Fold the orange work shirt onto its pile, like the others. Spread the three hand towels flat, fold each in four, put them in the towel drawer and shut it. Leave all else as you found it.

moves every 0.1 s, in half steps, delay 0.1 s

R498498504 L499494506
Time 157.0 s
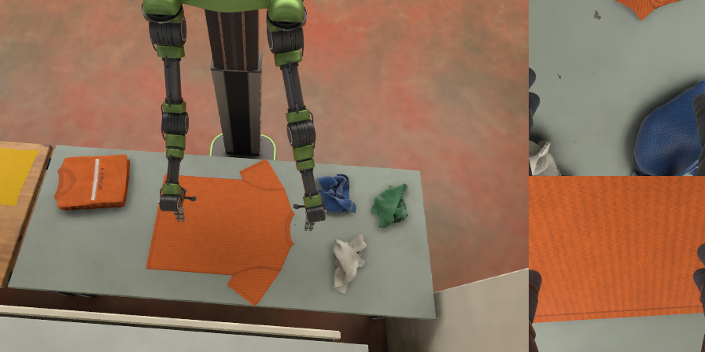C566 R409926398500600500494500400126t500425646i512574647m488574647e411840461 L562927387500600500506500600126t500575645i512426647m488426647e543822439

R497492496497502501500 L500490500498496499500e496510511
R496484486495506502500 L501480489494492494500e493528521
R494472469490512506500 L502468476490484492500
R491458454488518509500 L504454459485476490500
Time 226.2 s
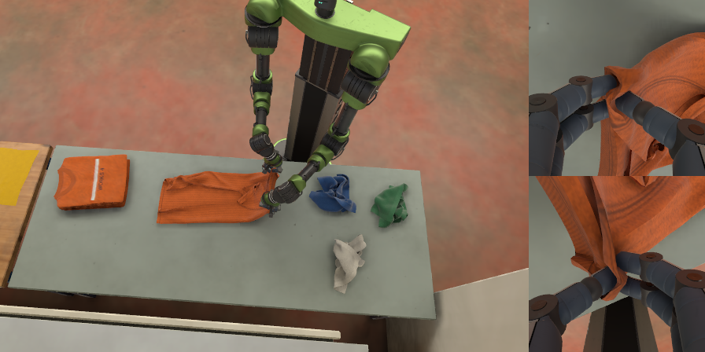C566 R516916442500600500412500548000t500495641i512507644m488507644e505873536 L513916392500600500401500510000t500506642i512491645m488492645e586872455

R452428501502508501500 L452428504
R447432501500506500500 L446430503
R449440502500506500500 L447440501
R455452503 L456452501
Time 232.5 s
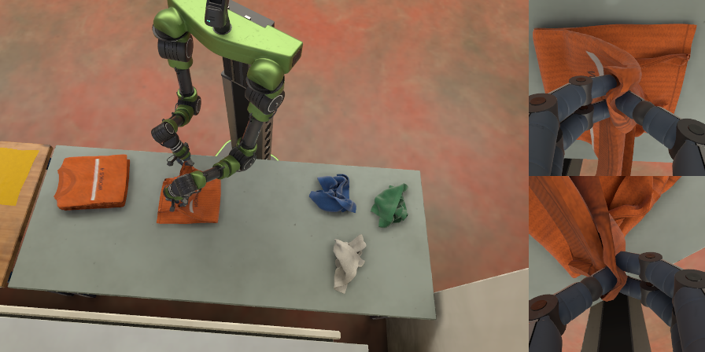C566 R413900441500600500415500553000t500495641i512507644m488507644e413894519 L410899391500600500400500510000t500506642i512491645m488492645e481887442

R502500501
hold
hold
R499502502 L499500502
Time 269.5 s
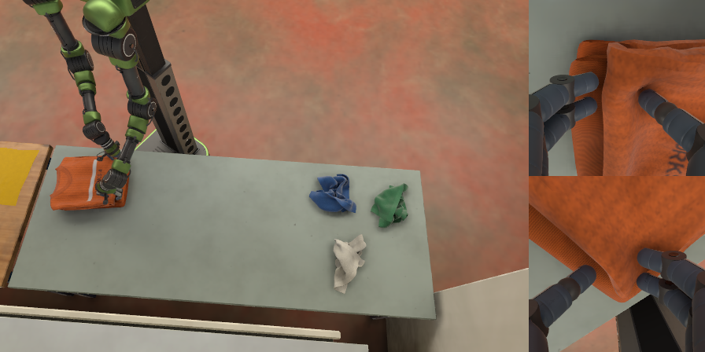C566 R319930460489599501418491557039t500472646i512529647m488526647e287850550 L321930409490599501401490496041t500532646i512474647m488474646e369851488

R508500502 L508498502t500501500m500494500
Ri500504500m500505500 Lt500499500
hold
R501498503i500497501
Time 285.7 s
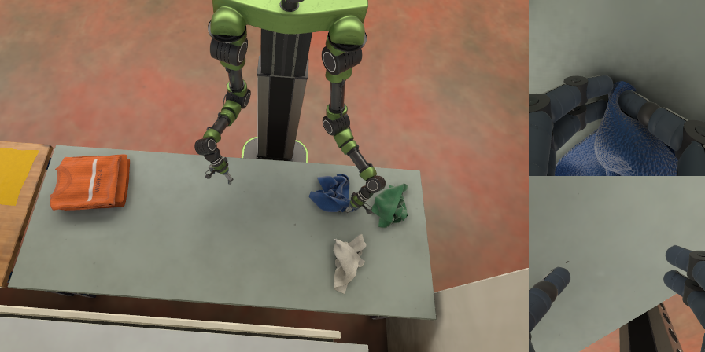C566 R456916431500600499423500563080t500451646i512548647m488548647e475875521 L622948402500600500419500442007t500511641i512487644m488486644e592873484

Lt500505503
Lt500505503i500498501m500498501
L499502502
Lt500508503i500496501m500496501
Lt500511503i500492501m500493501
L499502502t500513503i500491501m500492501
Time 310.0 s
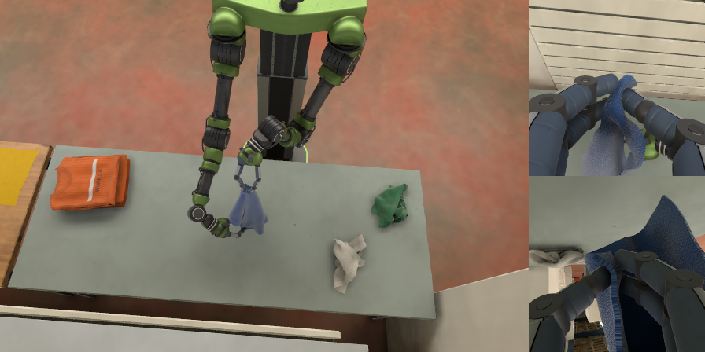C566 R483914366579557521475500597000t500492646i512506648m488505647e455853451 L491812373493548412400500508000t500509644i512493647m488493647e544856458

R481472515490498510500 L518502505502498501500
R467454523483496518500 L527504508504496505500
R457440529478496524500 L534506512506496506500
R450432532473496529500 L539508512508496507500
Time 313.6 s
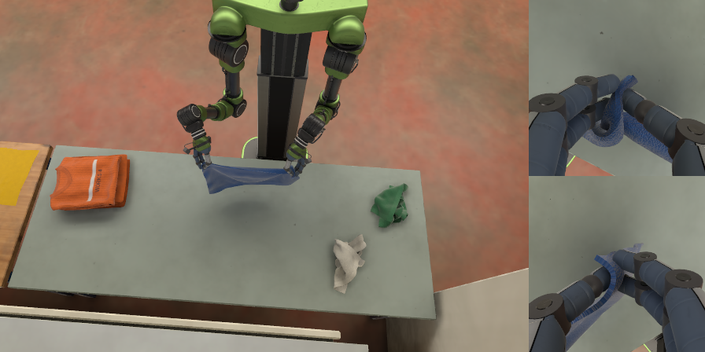C566 R440866422497591458428527564000t500493646i512505648m488505647e469876509 L539866414497591458414476454000t500509644i512494647m488493647e583876506

hold
hold
R501500503
hold
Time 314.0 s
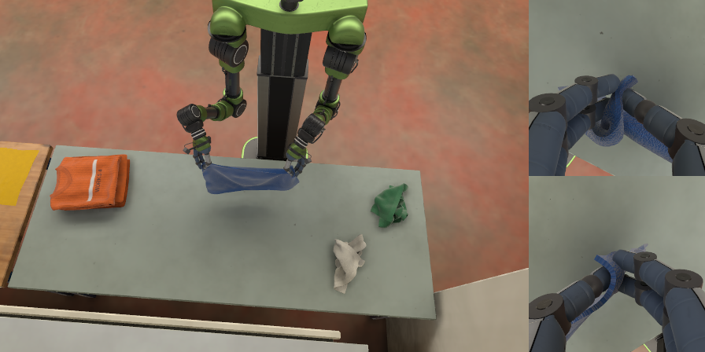C566 R440866422497591458428527564000t500493646i512505648m488505647e469876509 L539866415497591458414476454000t500509644i512494647m488493647e583876506

hold
hold
hold
hold
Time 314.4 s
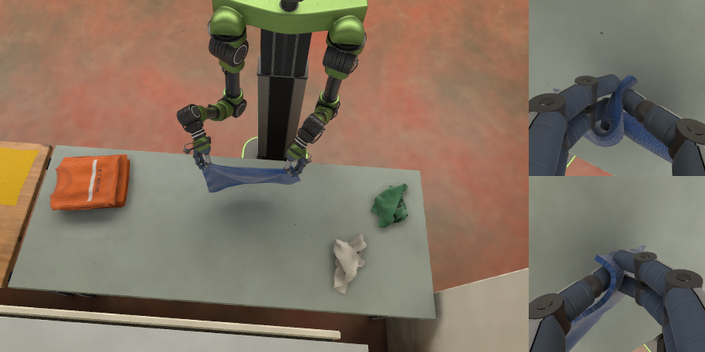C566 R440866422497591458428527564000t500493646i512505648m488505647e470876509 L539866415497591458414476454000t500509644i512494647m488493647e583876506

hold
hold
hold
hold
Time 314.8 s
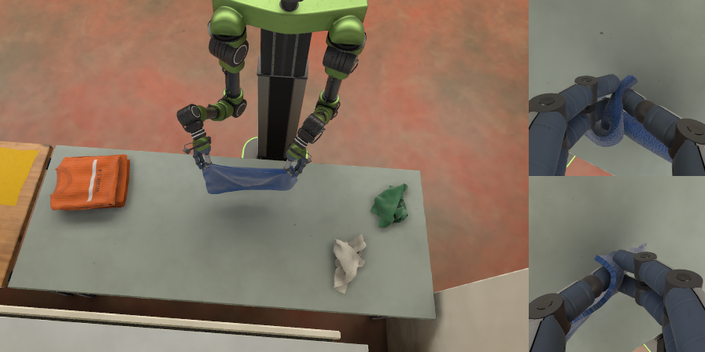C566 R440866422497591458428527564000t500493646i512505648m488505647e470876509 L539866415497591458414476454000t500509644i512494647m488493647e583876506

hold
hold
hold
hold
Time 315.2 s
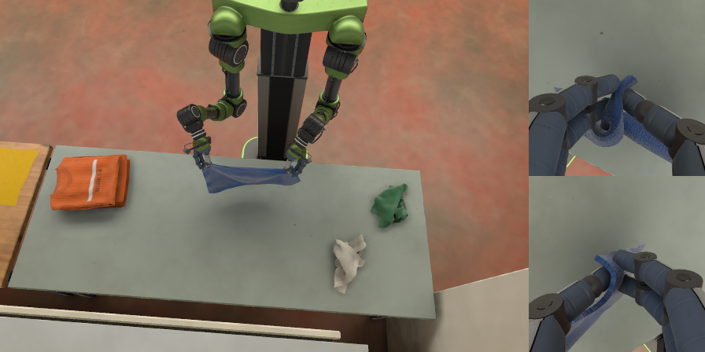C566 R440866422497591458428527564000t500493646i512505648m488505647e470876509 L539866415497591458414476454000t500509644i512494647m488493647e583876506

hold
hold
hold
hold
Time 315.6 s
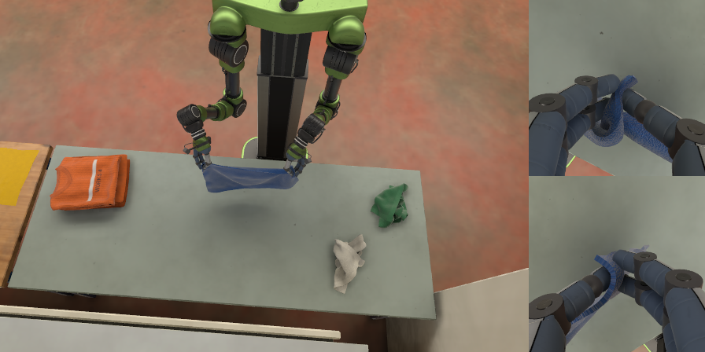C566 R440866422497591458428527564000t500493646i512505648m488505647e470876509 L539866415497591458414476454000t500509644i512494647m488493647e583876506

hold
hold
hold
hold
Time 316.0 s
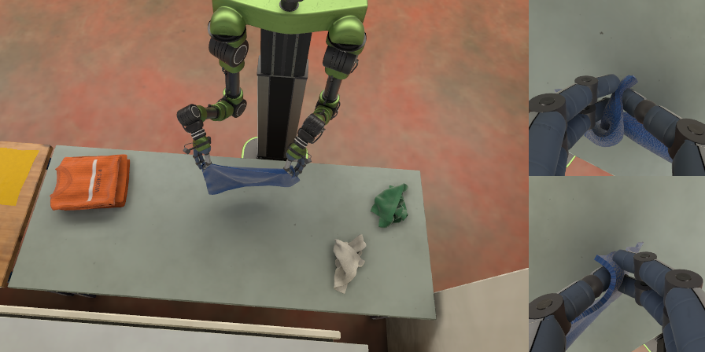C566 R440866422497591458428527564000t500493646i512505648m488505647e470876509 L539866415497591458414476454000t500509644i512494647m488493647e583876506

hold
hold
hold
hold
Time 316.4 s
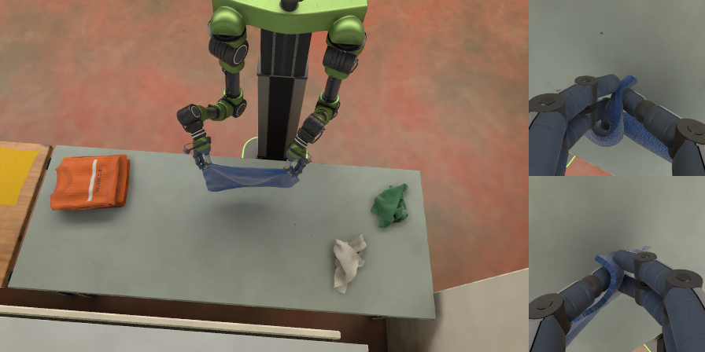C566 R440866422497591458428527564000t500493646i512505648m488505647e470876509 L539866415497591458414476454000t500509644i512494647m488493647e583876506

hold
hold
hold
hold
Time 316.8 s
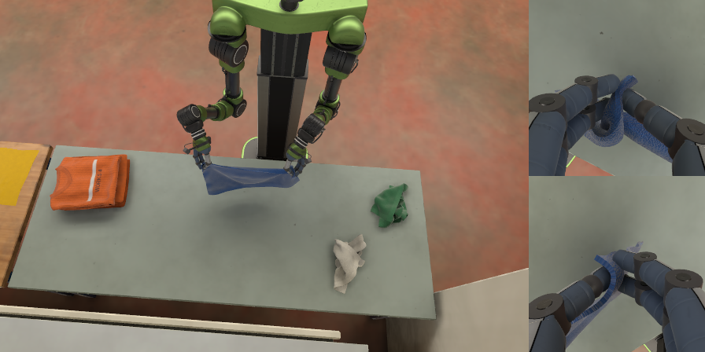C566 R440866422497591458428527564000t500493646i512505648m488505647e470876509 L539866415497591458414476454000t500509644i512494647m488493647e583876506

hold
hold
R501502503 L501502503
R501514503e498516499 L501514503e498516499
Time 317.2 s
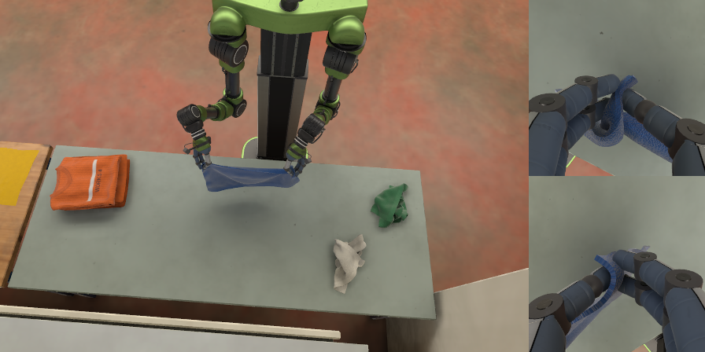C566 R440866422497591458428527564000t500493646i512505648m488505647e470876509 L539866415497591458414476454000t500509644i512494647m488493647e583876506

R501532503e499534497 L502532501e499534497
R501546503e498548499 L502548501e500548500
R501552503e500550500 L502552501e501550503
R501550503e500550500 L501550503e502550501
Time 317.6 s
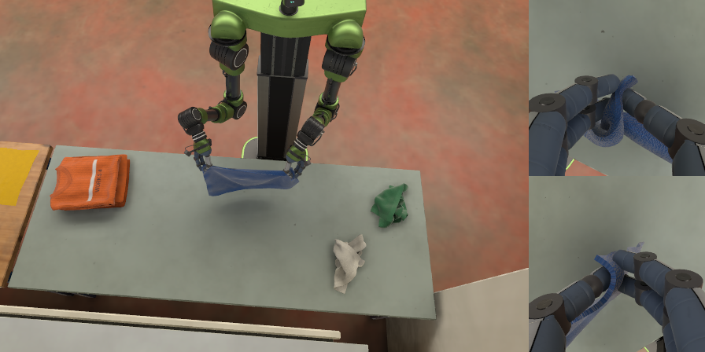C566 R440874422497591458428527564000t500493646i512505648m488505647e470883510 L539874414497591458414476454000t500509644i512494647m488493647e583883507

R501538503e497546496 L501538503e497546496
hold
hold
hold
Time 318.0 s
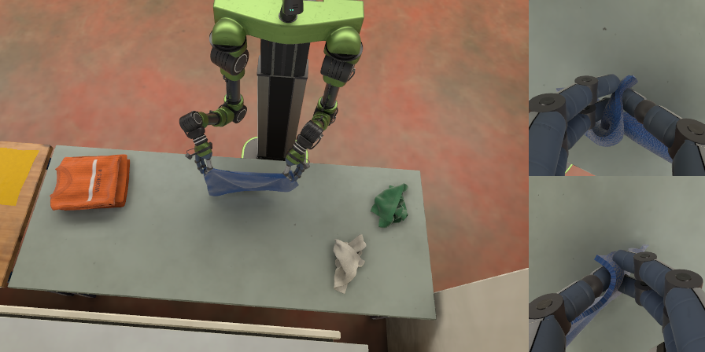C566 R440879422497591458428527564000t500493646i512505648m488505647e469888509 L539879414497591458414476454000t500509644i512494647m488493647e582888506

R501500503
hold
hold
L501500503
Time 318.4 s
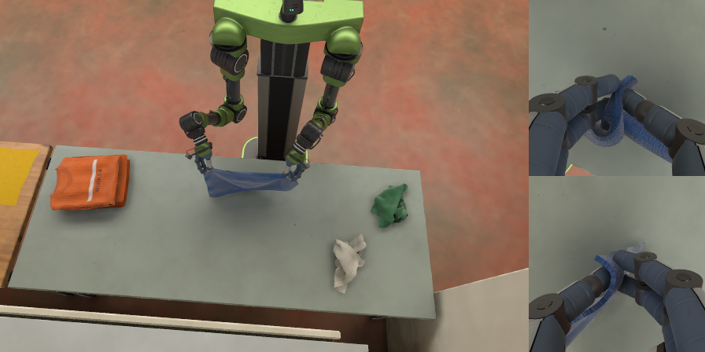C566 R440879422497591458428527564000t500493646i512505648m488505647e470888509 L539879414497591458414476454000t500509644i512494647m488493647e583888506

hold
R498504495 L501504494
R498510483 L502510483
R496520466502498501500 L502520467502500501500
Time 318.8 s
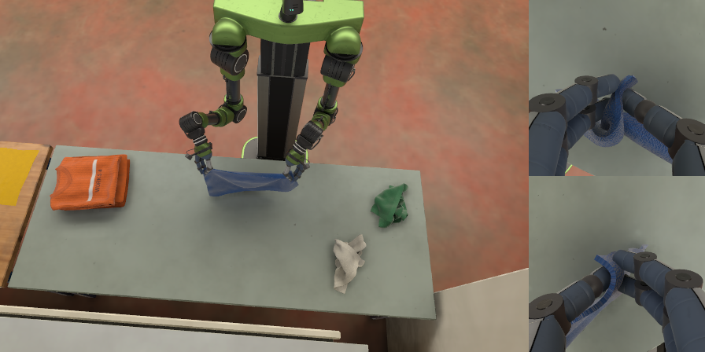C566 R440880421497591458429527564000t500493646i512505648m488504647e469888509 L539880413497591458414476454000t500509644i512494647m488493647e582888506

R495530451 L501528453
R492536443 L499536443502500501500
R493540442503500499500 L500540441503500499500
R492544443504502500500 L499544443504498500500
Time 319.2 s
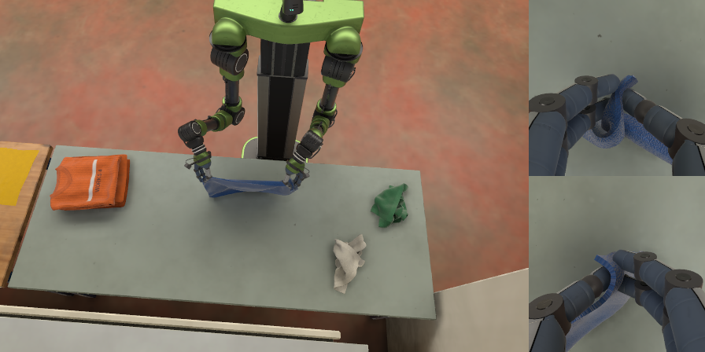C566 R439886411497591460428526564000t500493646i512505648m488504647e467888505 L539886403497591460414477454000t500509644i512494647m488493647e580888501

R496546445507502499500 L500546445506498501500
R495548447507502499500 L499550447508498502500
R495550447507502499500 L501550448509498500500
R494552449507502499500 L499552447509498500500
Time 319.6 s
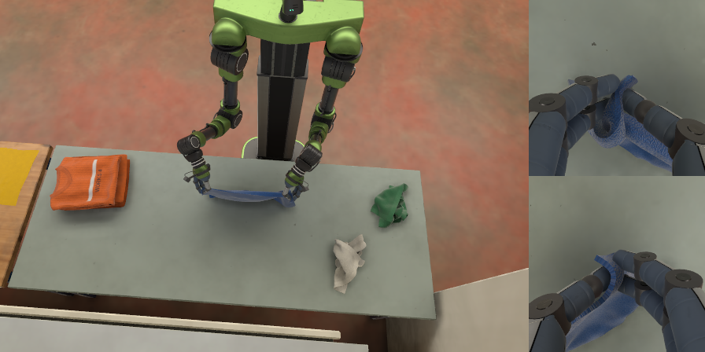C566 R437895401497593464429523566000t500493646i512505648m488504647e464887499 L538895394497593464415479452000t500509644i512494647m488493647e578888494

R496550450507502499500 L501552448507496499500
R496550450507502499500 L500552450506496501500
R496550450507502499500 L500550450506496501500
R494550449507502499500 L498550449508498502500
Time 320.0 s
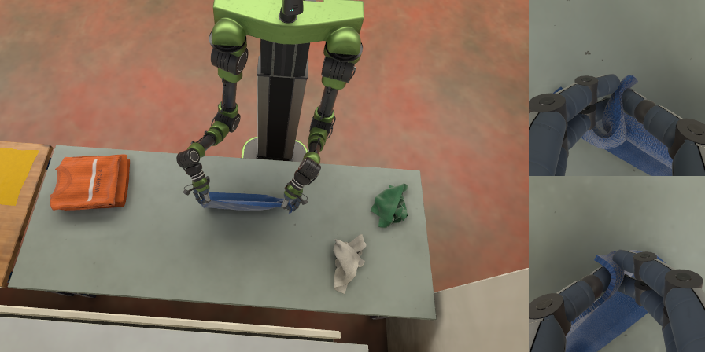C566 R437905392497595469430520568000t500493646i512505648m488504647e462886493 L538904384497595469416481449000t500509644i512494647m488493647e577887488

R494550449507502499500 L499552447509498500500
R497550448505502498500 L499552447507498499500
R496552450505502498500 L500554450507498499500i500522489
R496552450505502498500 L500552450506498501500
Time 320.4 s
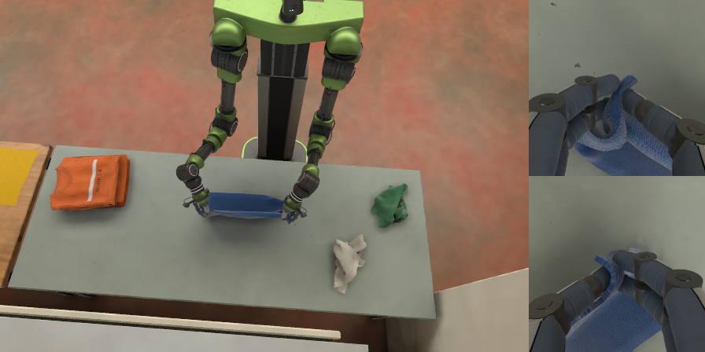C566 R436914382498596474431518570000t500493646i512505648m488504647e459884486 L537914374498597474417484447000t500509644i512494647m488493647e575885479

R496552450507502499500 L498552449506498501500
R496550450505504498500 L498552449506498501500
R496550450505504498500 L498552449505498498500
R496550450504502500500 L500552450505498498500
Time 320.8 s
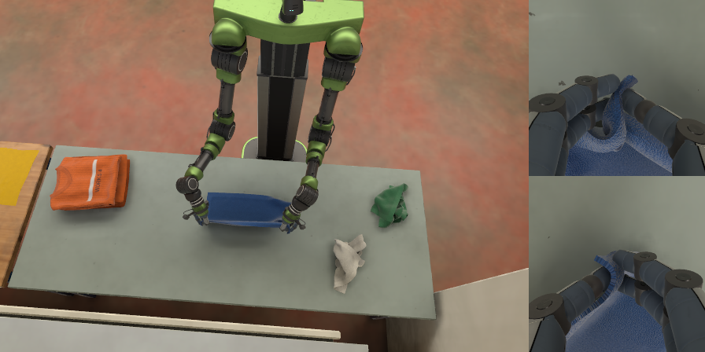C566 R435924373499598478432515572000t500493646i512505648m488504647e457881477 L537924365498598478418486445000t500509644i512494647m488493647e573882470

R496550450504502500500 L500552450505498498500
R496550450504502500500 L498552449506498501500
R496552450505502498500 L498552449506498501500
R496552450507502499500 L498552449506500501500
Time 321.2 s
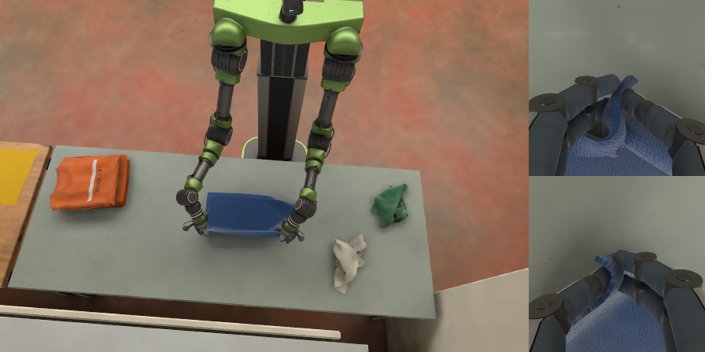C566 R434934363499598482433513573000t500493646i512505648m488504647e454876467 L536934356498598482418488443000t500509644i512494647m488493647e571878460

R496550450507504499500 L497552451505500498500
R495542454 L499544456504500500500
R496534466503502499500 L500536466503498499500
R497520480 L502522480
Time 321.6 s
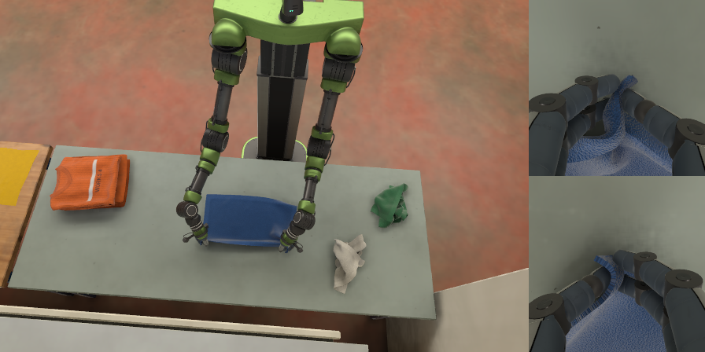C566 R433943355499599486434510575000t500493646i512505648m488505647e451868456 L535942347498599486419490443000t500509644i512494647m488493647e569871448

hold
L502500501500500500500
hold
R499496502
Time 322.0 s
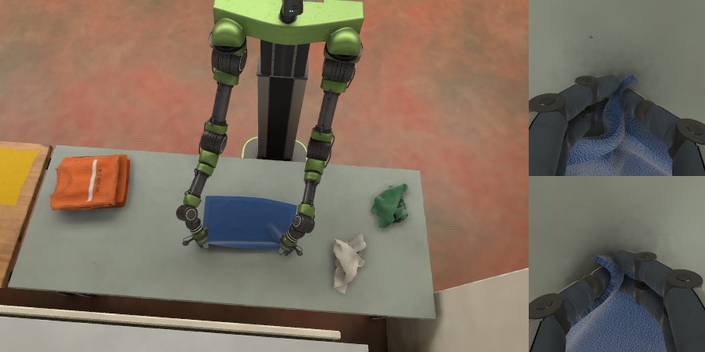C566 R433944354499599486434510575000t500493646i512505648m488505647e450866454 L535944346499599486419491442000t500509644i512494647m488493647e569869447

hold
hold
R501498498t500523487i500481490m500483491 L505500503t500480490i500518491m500518491
R503500495t500513493i500489494m500491495 L511502506t500489496i500508496m500509496
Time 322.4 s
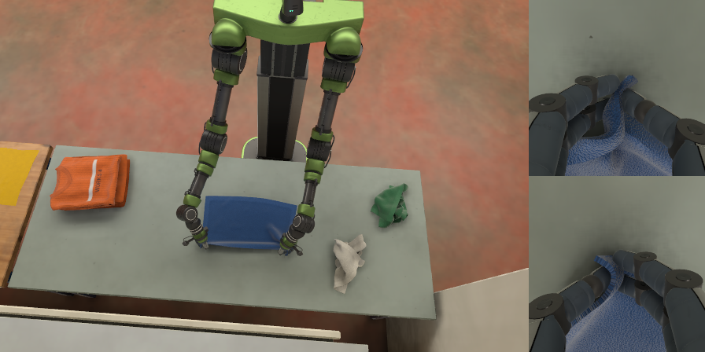C566 R433944353499599486434510575000t500493646i512505648m488505647e450866453 L536944346499599486419491442000t500509644i512494647m488493647e569869446

R506502489t500495499i500506498m500507499 L516504509t500507501i500491499m500492499
R508502486t500490500i500510499m500511500 L520504509t500510502i500489500m500491500
R510502482t500491500i500509499 L524504511t500511501i500488499m500490498
R513498480t500491501i500508501m500509501 L525502513t500510500i500491500m500492499
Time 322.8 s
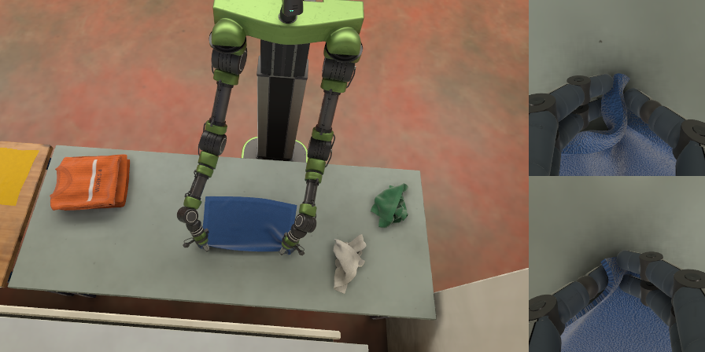C566 R434945351499599486435510575010t500486645i512512646m488513646e450862449 L539945347499599486419491442016t500517646i512485646m488485647e570870448

R516496479t500493500i500508500m500508500 L526498514t500507500i500492500m500491499
R514492478t500486500i500514500m500514500 L531494515t500512500i500487500m500487500
R511486483t500487500i500514500m500514500 L531488515
R509474487i500511500 L529478514t500507500i500492500
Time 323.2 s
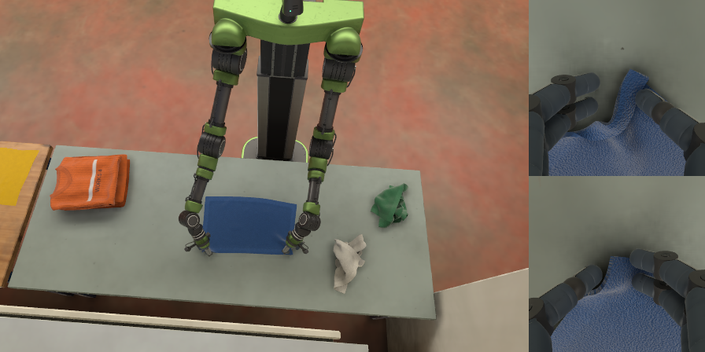C566 R436945346499599486435510575034t500473646i512525647m488525647e449857444 L544944349499599486419491442039t500529646i512473646m488473646e573873451

R507458495t500495500 L519460511
R503440504 L511442506
R498422512 L501422503
R493410521 L494412499
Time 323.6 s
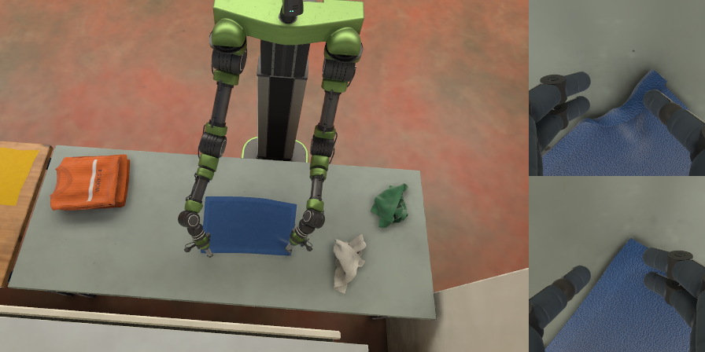C566 R437935346499599486434510575045t500469646i512530647m488530647e451861448 L546935350499599486419491442045t500532646i512470646m488470646e574875454

R490414526 L489414499
R489428528 L489426496
R492452523 L492452498
R495474513 L496476500
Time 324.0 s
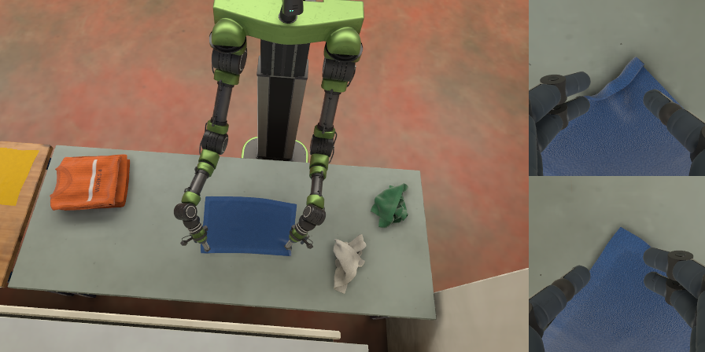C566 R435922350499599485435510575045t500468646i512530647m488531647e452866454 L544922349499599486419491442045t500532646i512470646m488470646e573874453

hold
L500496500
hold
hold
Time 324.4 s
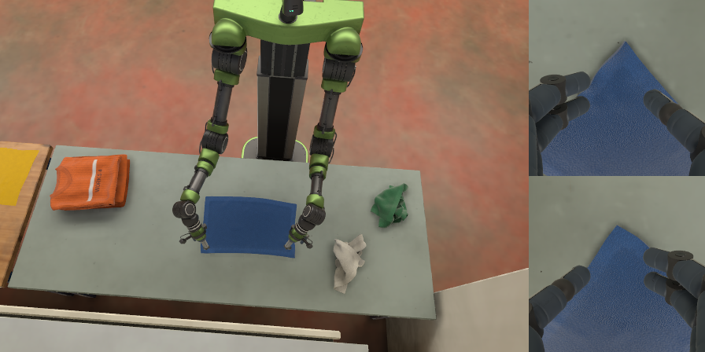C566 R435921350499599486435510575045t500468646i512530647m488531647e451867454 L544921349499599486419491442045t500532646i512470646m488470646e573874453

hold
R507486517t500498500i500502500m500502500 L502486505502504501500t500502500i500498500m500498500
R512472532t500496500i500504500m500504500 L504474509503506499500t500504500i500495500m500496500
R519456553t500495500i500505500m500505500 L508454511505510498500t500505500i500495500m500495500
R523442570497500501500 L510442515508514498500
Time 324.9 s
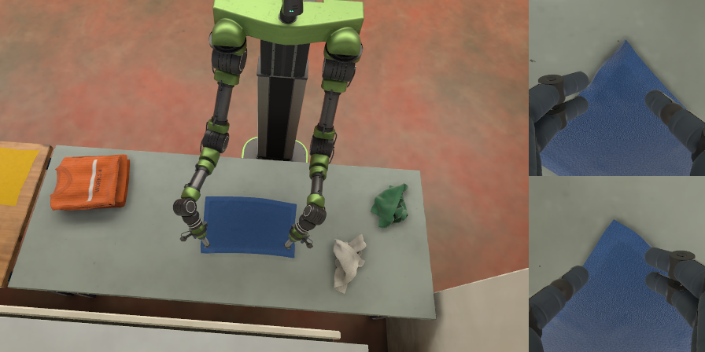C566 R436917355499599486435510575051t500465646i512533647m488533647e453870458 L544918350499599488417492445051t500535646i512467646m488467646e573873452

R527434581t500494500i500506500m500506500 L509434516508516498500t500506500i500494500m500494500
R529432584t500496500i500504500m500504500 L510432519508518498500t500504500i500496500m500496500
R530432583500500500500t500493500i500507500m500507500 L509432516510518499500t500507500i500493500m500493500
R528432582498500499500t500497500i500504500m500504500 L510432515510516499500t500503500i500496500m500496500
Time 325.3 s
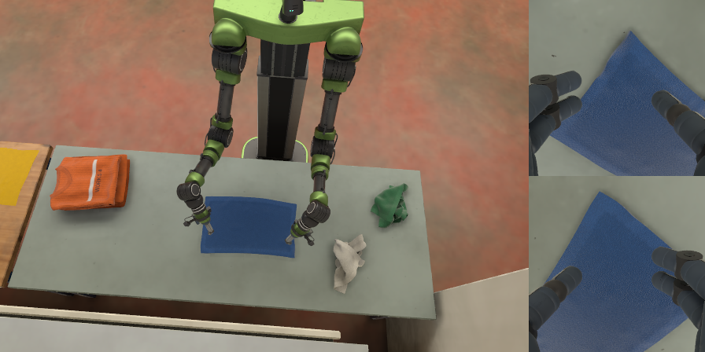C566 R441906369498599484435511575061t500460646i512538647m488539647e457878470 L546906353499600493411496454061t500540646i512462646m488462646e573871449

R528432582t500493500i500508500m500508500 L509432516510516499500t500507500i500492500m500492500
R527434581t500497500i500504500m500504500 L509432516510516499500t500504500i500496500m500496500
R523444570500500500500t500493500i500507500m500506500 L507444515507514499500t500507500i500494500m500494500
R519458553 L508456511505510498500i500496500
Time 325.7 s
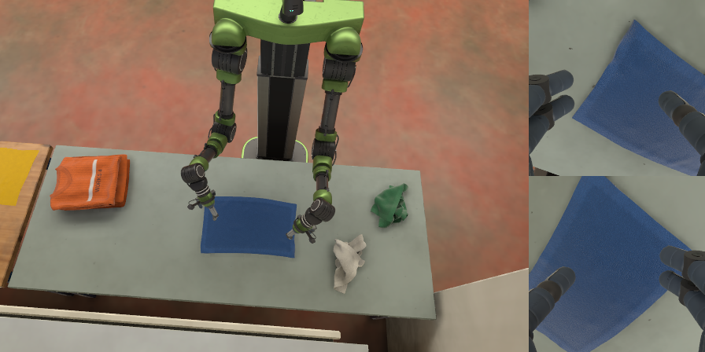C566 R446894383498598483435512575073t500455646i512545647m488545647e460882478 L547894355500600498407499462074t500546646i512455646m488455646e574868444

R512474532500500500500 L505476507t500503500
L503488504m500498500
L501496503502502501500
hold
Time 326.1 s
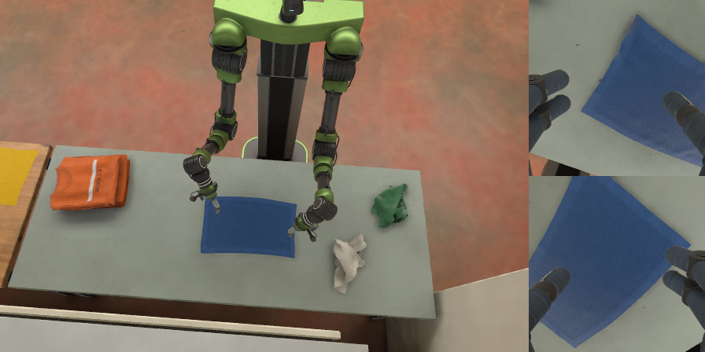C566 R447891386498598482435512575080t500451646i512548647m488547647e460882480 L548891356500600500406500465079t500549646i512453646m488452646e574867443

hold
hold
B502505500
B506514500
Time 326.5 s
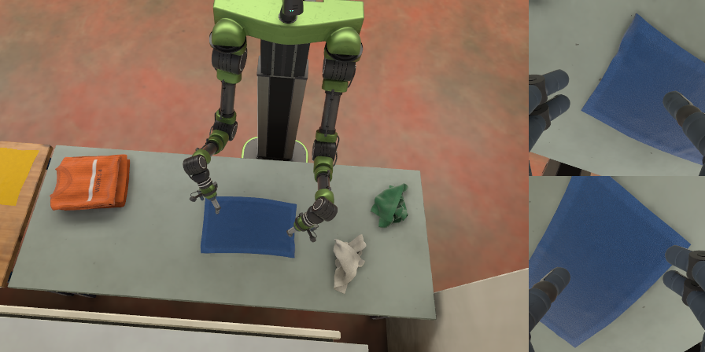C566 R447891386499598483435512575080t500451646i512548647m488547647e461882480 L548891356500600500406500465079t500549646i512453646m488452646e575867442

B511524500
B515534500
B518542500
B521549500
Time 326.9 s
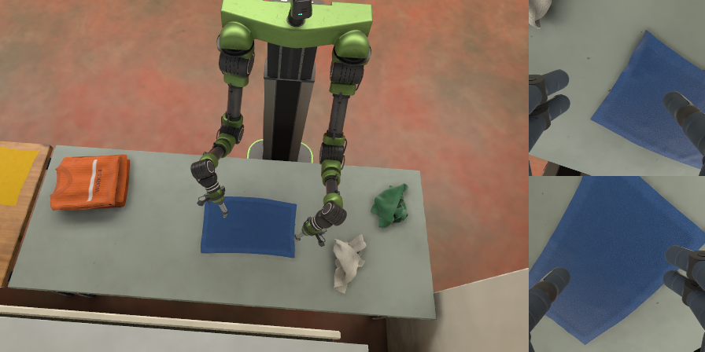C566 R461891379499598483435512575080t500451646i512548647m488547647e474882472 L561891349500600500406500465079t500549646i512453646m488452646e588867435

B523554501
L498498504 B524558501
B525560500
B526560500
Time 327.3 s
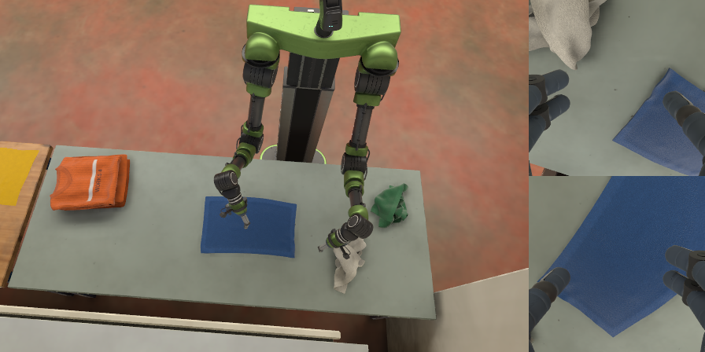C566 R486891366498598483435512575080t500451646i512548647m488547647e499882460 L586891336500600500406500465079t500549646i512453646m488452646e612867423

B526559500
B524556500
B522551500
R497498505 B519545501
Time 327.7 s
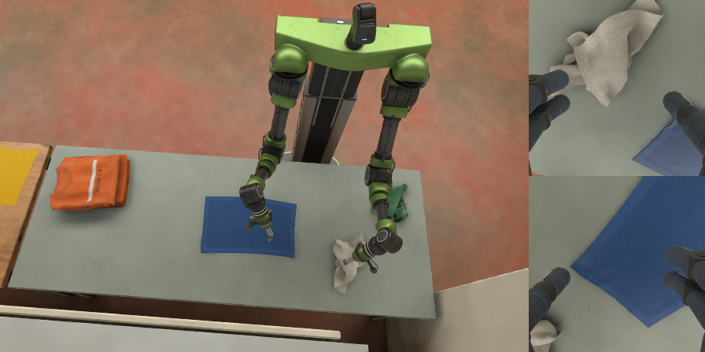C566 R510891353498599483435512575080t500451646i512548647m488547647e523882447 L611892323499600501406500465079t500549646i512452646m488452646e636867410

B516538501
B512530500
B509520500
B505510500
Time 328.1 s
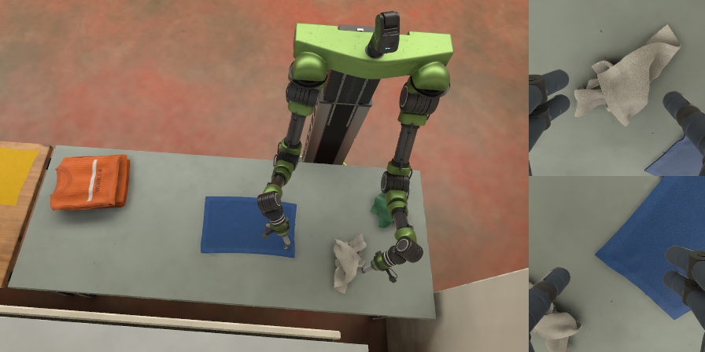C566 R524891347498598483434512575080t500451646i512548647m488547647e536883440 L624892317499600500406499465079t500549646i512452646m488452646e649867403

hold
hold
hold
hold
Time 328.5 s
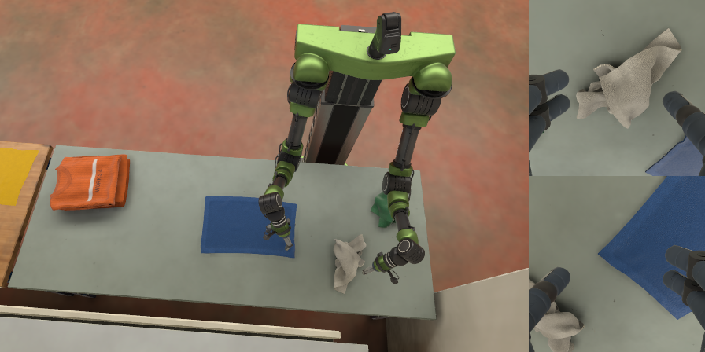C566 R523891347499598483434512575080t500451646i512548647m488547647e536882440 L623891317500600500406500465079t500549646i512452646m488452646e650867403

hold
hold
hold
hold
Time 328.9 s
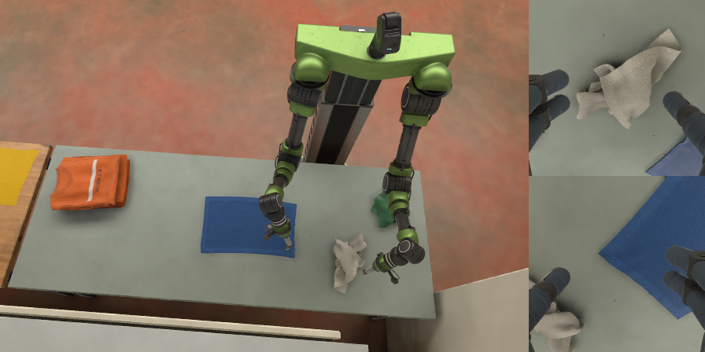C566 R524891346498598483434512575080t500451646i512548647m488547647e536882440 L624891316499600500406500465079t500549646i512452646m488452646e650867403

hold
L499512511500492500500t500499500i500501500m500501500
L498528520500484500500t500495500i500505500m500505500
L499548531500474500500t500497500i500504500m500504500
